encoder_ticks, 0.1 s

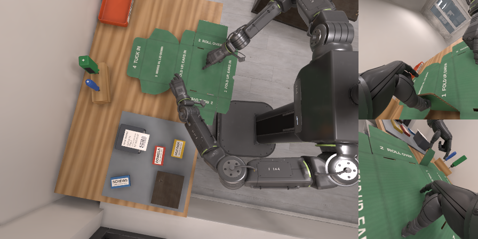R joints -3 68 -34 122 29 -35 29, 399 -260 831, 9 0 -100, 88 47 8, 62, tips 12 -12 103, 13 90 103, 5 37 63, -8 33 56, -18 33 50. L joints 79 12 -114 71 51 8 34, 569 -129 917, 20 -47 -86, -33 79 -51, 41, tips 12 -2 104, 13 -76 105, 5 -37 63, -8 -34 55, -18 -32 50. Torso joints 770. Base. Camera 564 171 1865, -1 -13 -99, -100 -6 2
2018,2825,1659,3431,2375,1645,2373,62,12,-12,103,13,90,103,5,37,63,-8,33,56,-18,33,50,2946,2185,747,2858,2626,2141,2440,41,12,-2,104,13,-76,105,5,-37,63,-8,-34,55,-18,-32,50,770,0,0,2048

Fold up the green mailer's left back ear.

2072,2825,1624,3409,2469,1623,2325,47,15,-7,105,14,88,104,5,37,62,-9,33,56,-17,33,50,2960,2079,692,2767,2642,2133,2497,40,12,-4,105,13,-76,105,5,-37,63,-9,-34,56,-18,-32,50,770,0,0,2048
